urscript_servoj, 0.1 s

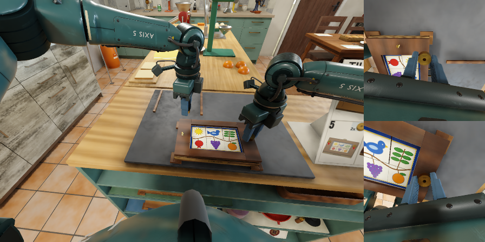R joints 99 49 -97 113 -84 88 -147, 418 -191 65, 1 0 -100, 51 -86 0, 25. L joints 115 10 -115 80 -61 76 137, 489 13 103, 1 0 -100, 97 -25 1, 26. Torso joints 372. Base. Camera 111 5 404, 72 4 -69, 6 -100 0
servoj([1.7366, 0.8578, -1.6865, 1.9746, -1.4731, 1.5350, -2.5630]) # right
rq_move(196) # right
servoj([2.0146, 0.1687, -2.0012, 1.3984, -1.0690, 1.3276, 2.3881]) # left
rq_move(195) # left
set_torso([0.372])
set_base([0.000, 0.000, 0.0000])

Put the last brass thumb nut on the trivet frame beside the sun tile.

servoj([1.7345, 0.8566, -1.6883, 1.9732, -1.4746, 1.5337, -2.5643]) # right
rq_move(219) # right
servoj([2.0746, 0.2042, -2.0167, 1.6044, -1.0591, 1.2570, 2.6075]) # left
rq_move(217) # left
set_base([0.000, 0.000, -0.0002])
